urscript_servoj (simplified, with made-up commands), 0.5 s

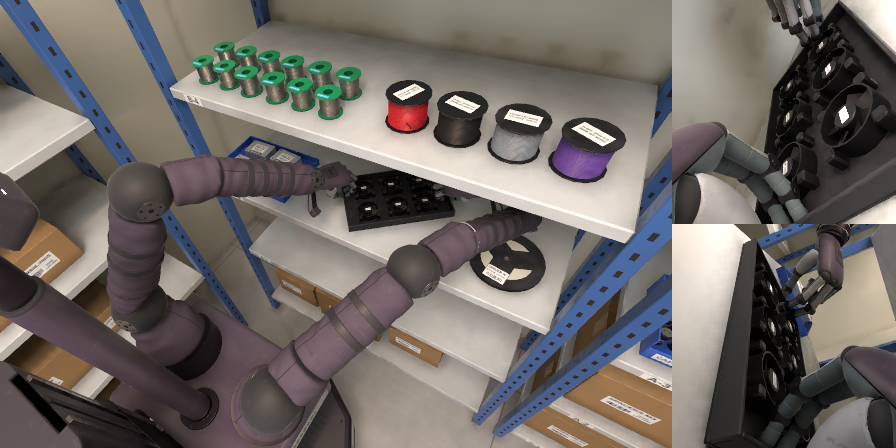R joints 13 56 -23 47 -122 -92 29, 757 -276 940, 44 37 -82, -31 92 25, 7, tips 15 30 140, 23 53 141, 6 52 141, -9 32 70, -22 32 63. L joints -68 39 -47 108 39 -1 -52, 632 1 940, 39 15 -91, -77 59 -23, 5, tips 15 -33 140, 24 -52 141, 6 -54 141, -9 -32 70, -22 -32 63. Torso joints 440. Camera 13 -450 1726, 50 40 -77, 52 -85 -10
right: servoj([0.2311, 0.9816, -0.4006, 0.8255, -2.1376, -1.6016, 0.4979])
right: rq_move(238)
right: set_thumb([0.015, 0.030, 0.140])
right: set_index([0.023, 0.053, 0.141])
right: set_middle([0.006, 0.052, 0.141])
right: set_ring([-0.009, 0.032, 0.070])
right: set_little([-0.022, 0.032, 0.063])
left: servoj([-1.1793, 0.6799, -0.8259, 1.8771, 0.6809, -0.0095, -0.9110])
left: rq_move(244)
left: set_thumb([0.015, -0.033, 0.140])
left: set_index([0.024, -0.052, 0.141])
left: set_middle([0.006, -0.054, 0.141])
left: set_ring([-0.009, -0.032, 0.070])
left: set_little([-0.022, -0.032, 0.063])
set_torso([0.440])

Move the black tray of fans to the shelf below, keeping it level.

right: servoj([0.2318, 0.9851, -0.4018, 0.8239, -2.1395, -1.5983, 0.4967])
right: rq_move(255)
right: set_thumb([0.016, 0.037, 0.138])
right: set_index([0.023, 0.047, 0.139])
right: set_middle([0.006, 0.050, 0.139])
right: set_ring([-0.009, 0.032, 0.069])
right: set_little([-0.022, 0.032, 0.062])
left: servoj([-1.1791, 0.6819, -0.8267, 1.8757, 0.6812, -0.0076, -0.9103])
left: rq_move(255)
left: set_thumb([0.017, -0.052, 0.133])
left: set_index([0.021, -0.042, 0.137])
left: set_middle([0.005, -0.045, 0.137])
left: set_ring([-0.009, -0.032, 0.066])
left: set_little([-0.022, -0.032, 0.060])
